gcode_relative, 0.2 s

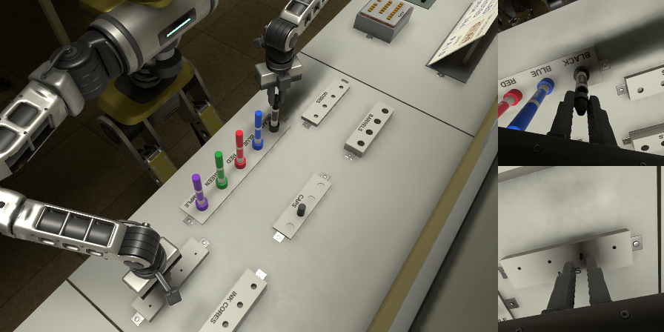R 369 -398 64, 0 0 -100, -1 -100 0, 16. L 296 138 135, 0 0 -100, 54 84 0, 18. Base. Camera 667 -479 906, -33 43 -84, 80 60 0

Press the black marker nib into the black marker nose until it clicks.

T1 G91 G1 X0.4 Y0.3 Z-9.0
T2 G91 G1 X0.0 Y-0.1 Z-6.1 A0.0 B0.0 C0.0 S14.7
